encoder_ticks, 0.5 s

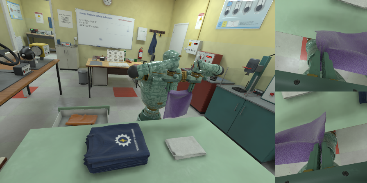R joints 121 31 -74 115 -113 129 42, 396 -96 1104, 6 3 -100, 1 -100 -3, 5. L joints 132 34 -88 114 -98 116 44, 399 105 1105, 2 -4 -100, 1 -100 4, 6. Torso joints 247. Base. Camera 1167 -595 1459, -87 28 -41, 25 96 13
3426,2399,1201,3356,759,3520,2529,5,3554,2432,1046,3341,928,3366,2549,6,247,0,0,2048

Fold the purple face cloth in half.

3357,2398,1289,3490,845,3528,2687,7,3507,2442,1122,3477,1017,3348,2701,7,247,0,0,2048
